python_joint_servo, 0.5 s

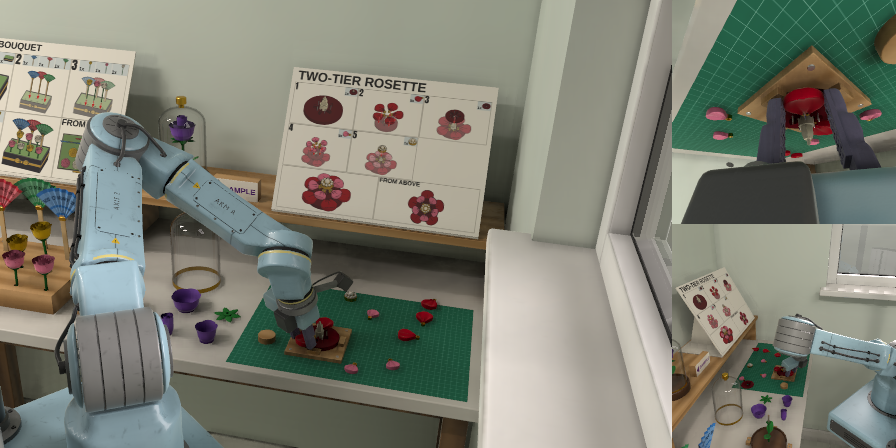R joints 111 -69 107 135 -58 -66 -55, 458 104 32, 29 0 -96, -3 100 -1, 32. Torso joints 462. Camera -261 -729 775, 61 67 -42, 75 -66 5
arm.servo_j([1.939, -1.200, 1.870, 2.359, -1.010, -1.154, -0.957])
arm.gripper.move(0.032)
torso.move(0.462)

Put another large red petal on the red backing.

arm.servo_j([1.939, -1.199, 1.869, 2.361, -1.010, -1.155, -0.958])
arm.gripper.move(0.047)
